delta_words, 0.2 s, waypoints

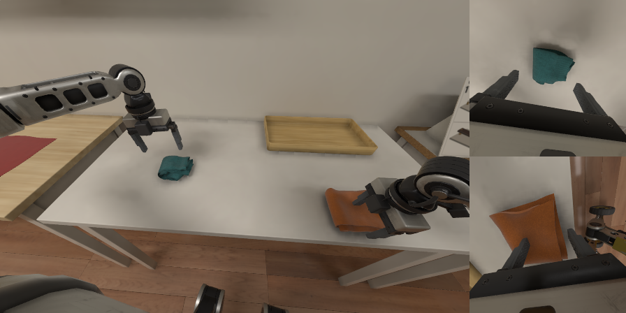R 354 413 191, 1 99 14, -6 14 -99, 76. L -240 333 395, 7 100 1, 100 -7 3, 110. Base. Camera 451, 0 69 72, 100 0 0

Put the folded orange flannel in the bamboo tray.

R down 16 near 1 tipaway 0 B500500500
